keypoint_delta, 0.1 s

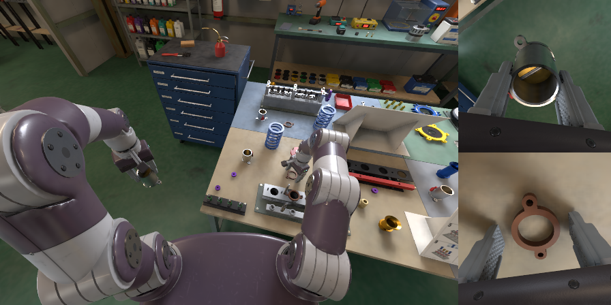R 348 829 494, 0 100 0, -41 0 91, 76. L -281 510 309, -1 100 -1, -84 -1 -54, 50. Base. Head 0 52. Camera 1603, 0 79 61, 100 0 0

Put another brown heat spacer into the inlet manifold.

R499500500484500536517500463 L500499500509501506492501495 B500500500 E501500
